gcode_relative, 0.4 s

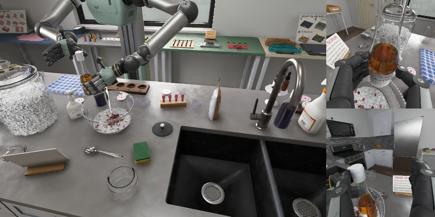R 614 195 1277, 69 72 0, 72 -69 1, 126, tips 0 -76 145, 23 74 147, 0 74 147, -23 74 147. L 591 241 1134, 59 -72 -35, -77 -63 0, 43, tips 0 33 145, 23 -24 146, 0 -27 146, -23 -29 146. Base. Camera 1113 936 1597, -69 -38 -62, -47 88 -3

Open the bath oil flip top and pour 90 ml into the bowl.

T1 G91 G1 X-0.3 Y0.2 Z1.9
T2 G91 G1 X0.0 Y0.0 Z0.0 A0.0 B0.0 C0.0 S28.2
